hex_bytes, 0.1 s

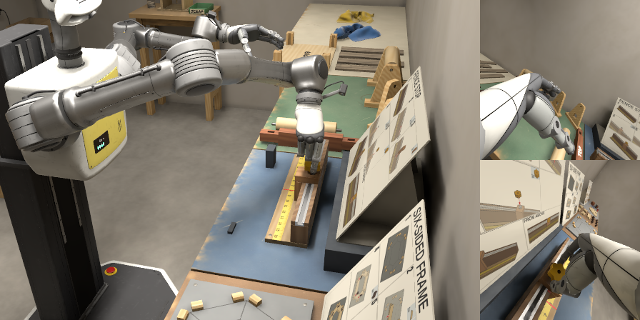R 171 632 1096, -1 100 0, -12 0 -99, 22, tips 14 24 134, 17 76 136, 7 49 68, -12 46 60. L 72 485 1603, 54 38 -75, -84 22 -49, 104, tips 9 10 133, 25 -112 135, 6 -113 135, -11 -113 131. Base. Camera 750, -1 49 87, 100 2 0

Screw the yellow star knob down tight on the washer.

8028077FE7FE7FB7D7EDB7F47B18147F984F817800800800800800800800800800800800800000800800800800800800800800800800800800800800800
